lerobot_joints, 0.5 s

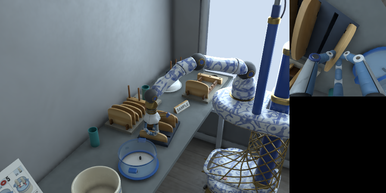R joints -44 65 23 54 -23 65 -33, 422 504 68, 0 0 -100, -13 99 0, 5, tips 0 -13 146, 5 7 144, -6 7 143. Torso joints 514. Base. Camera -246 1604 1133, 46 -71 -54, -86 -51 -5
{"j1.pos": -44.0, "j2.pos": 64.9, "j3.pos": 23.5, "j4.pos": 54.2, "j5.pos": -23.4, "j6.pos": 65.0, "j7.pos": -32.6, "grip.pos": 3, "thumb_x.pos": 0.0, "thumb_y.pos": -13.2, "thumb_z.pos": 146.4, "index_x.pos": 5.1, "index_y.pos": 6.8, "index_z.pos": 143.5, "middle_x.pos": -6.0, "middle_y.pos": 6.8, "middle_z.pos": 143.4, "t1.pos": 513.9, "forward.pos": 0.0, "left.pos": 0.0, "turn_left.pos": 0.0}

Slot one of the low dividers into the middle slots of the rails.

{"j1.pos": -42.6, "j2.pos": 56.7, "j3.pos": 24.8, "j4.pos": 55.7, "j5.pos": -21.5, "j6.pos": 71.6, "j7.pos": -33.5, "grip.pos": 9, "thumb_x.pos": 0.0, "thumb_y.pos": 12.2, "thumb_z.pos": 131.3, "index_x.pos": -11.5, "index_y.pos": -11.1, "index_z.pos": 128.0, "middle_x.pos": 10.8, "middle_y.pos": -10.1, "middle_z.pos": 128.3, "t1.pos": 514.0, "forward.pos": 0.0, "left.pos": 0.0, "turn_left.pos": 0.0}
